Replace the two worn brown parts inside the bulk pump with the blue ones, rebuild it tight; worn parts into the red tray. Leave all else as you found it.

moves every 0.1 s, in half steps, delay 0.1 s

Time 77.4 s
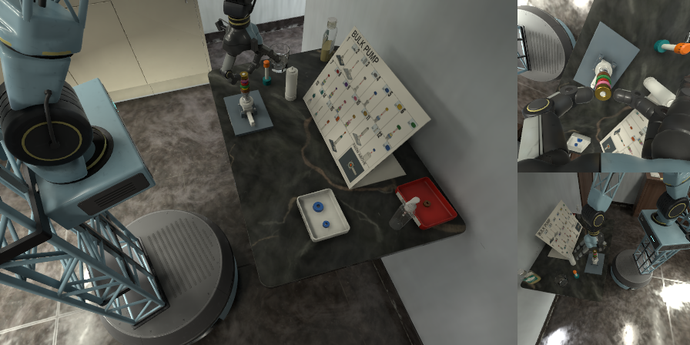C557 R479659450499600500585501553032t500471658i530625657m500526660r470625657e445495392

R501498498498602499500
R498498499500602500500
R498498499500602500500
R500498497500602500500
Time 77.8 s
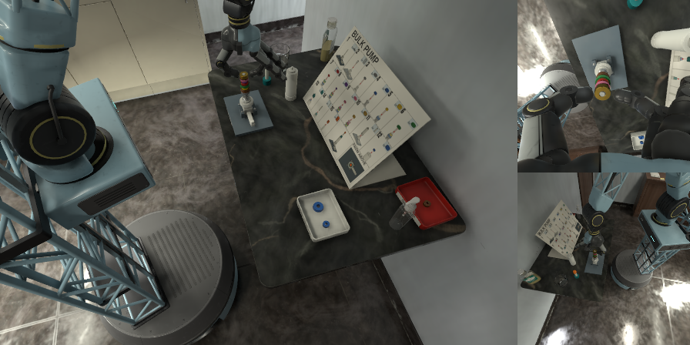C557 R479659449499600500597501477032t500471658i530625657m500526660r470625657e437494398

R500498500498600499500
R500498500498600499500
R498498499500602500500
R498498499500602500500e472500523
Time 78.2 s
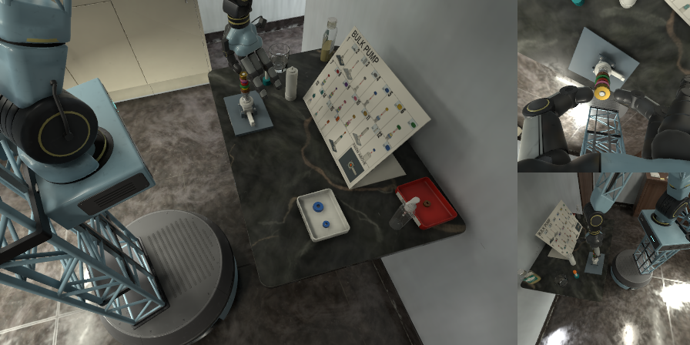C557 R479659449500600500552500415032t500471658i530625657m500526660r470625657e430494404

R500498500500602500500
R499498502500602500500
R497500500499602502500
R497500500499602502500
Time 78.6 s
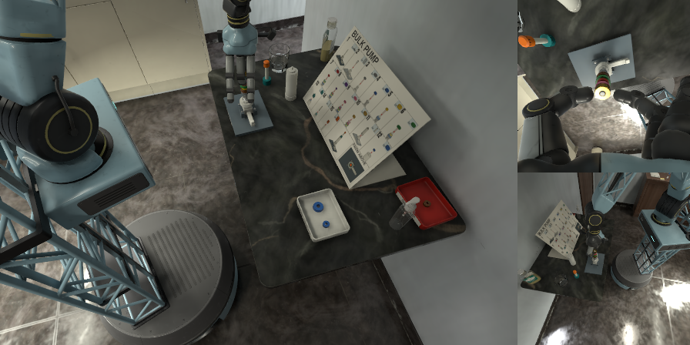C557 R479658449500600500476500403032t500471658i530625657m500526660r470625657e423495410

R500500500500600500500
R500498500498596499500
R500498500498566499500
R499500502500526500500
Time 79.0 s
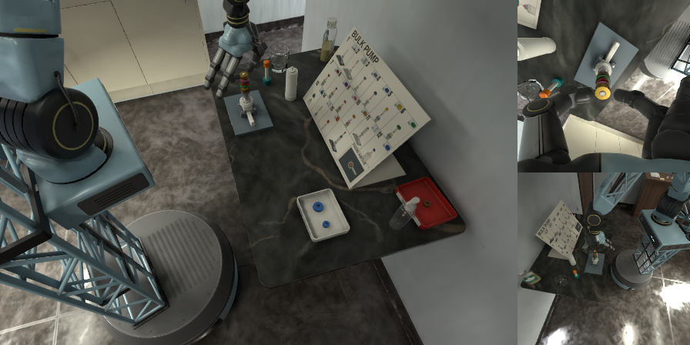C557 R479658449500600500420500439032t500471658i530625657m500526660r470625657e416496416

hold
Rt500501500m500499500
Rt500504500m500495500
R500500500500500500500t500505500
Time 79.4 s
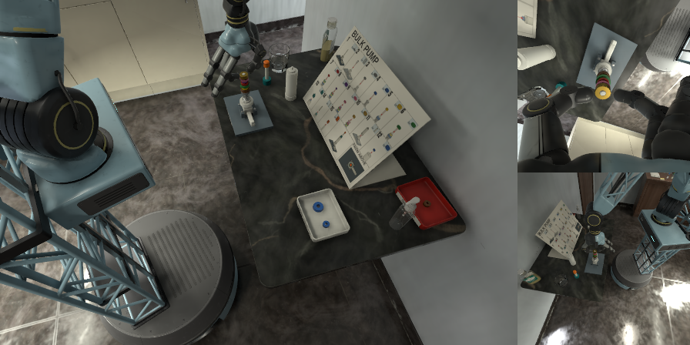C557 R479658449500600500419500441030t500472658i530625657m500525660r470625657e416497416

Rm500495500
Rt500504500m500495500
Rt500503500m500495500
Rt500503500m500495500
